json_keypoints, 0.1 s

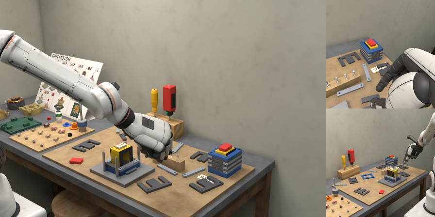R 479 -287 936, 35 30 -89, 60 -80 -3, 5, tips 22 47 177, 22 85 178, 9 62 106, -14 57 94, -30 56 85. Base. Camera -414 -1049 1496, 73 59 -33, 62 -78 -2
{"arm": {"points": [436.7, -323.3, 1042.2, 471.3, -277.0, 936.3, 486.6, -297.2, 935.5], "thumb": [21.6, 47.0, 176.8], "index": [22.3, 85.4, 177.9], "middle": [9.0, 62.0, 105.8], "ring": [-13.7, 56.9, 93.5], "little": [-30.5, 55.6, 84.8]}, "base": [0.0, 0.0, 0.000]}

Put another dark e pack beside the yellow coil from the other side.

{"arm": {"points": [442.0, -331.6, 1021.5, 470.2, -278.6, 916.8, 488.8, -296.3, 916.0], "thumb": [21.6, 46.8, 176.8], "index": [22.1, 86.0, 178.0], "middle": [8.9, 61.9, 105.8], "ring": [-13.8, 56.9, 94.1], "little": [-30.2, 55.6, 85.0]}, "base": [0.1, 0.0, 0.000]}
